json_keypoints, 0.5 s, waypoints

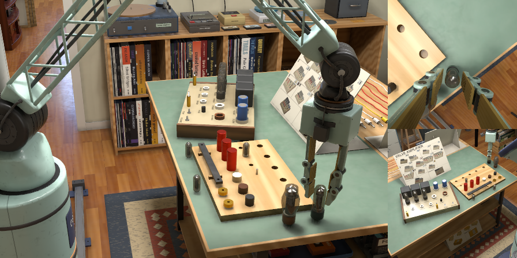R 780 -289 90, -1 0 -100, 66 -75 -1, 43. Camera 233 -1270 809, 19 87 -45, 98 -22 0
{"arm": {"points": [781.5, -289.9, 210.3, 759.4, -265.7, 90.6, 801.3, -313.2, 90.0]}}

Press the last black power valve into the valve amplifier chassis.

{"arm": {"points": [780.8, -289.6, 201.4, 759.3, -265.7, 81.6, 801.2, -313.2, 81.3]}}
